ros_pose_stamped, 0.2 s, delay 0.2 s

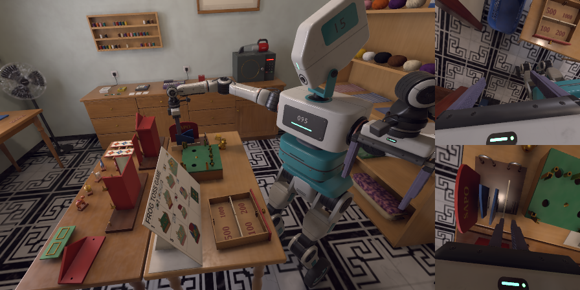R 448 -641 151, 0 2 -100, 32 95 2, 20. L 290 339 359, 0 0 -100, 0 -100 0, 128. Base. Camera 835 468 759, -43 -73 -53, -84 54 -5
right_pose: {position: {x: 0.4479, y: -0.6414, z: 0.1513}, orientation: {x: -0.163, y: -0.987, z: -0.008, w: 0.003}}
right_gripper: {position: 0.0197}
left_pose: {position: {x: 0.2905, y: 0.3391, z: 0.3594}, orientation: {x: 1.000, y: 0.000, z: 0.001, w: 0.000}}
left_gripper: {position: 0.1280}
base: {forward: 0.0000, left: 0.0000, turn_left: 0.000}

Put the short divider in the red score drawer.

right_pose: {position: {x: 0.4490, y: -0.6568, z: 0.0891}, orientation: {x: -0.178, y: -0.984, z: 0.000, w: -0.002}}
left_pose: {position: {x: 0.2906, y: 0.3393, z: 0.3591}, orientation: {x: 1.000, y: 0.001, z: 0.000, w: 0.000}}
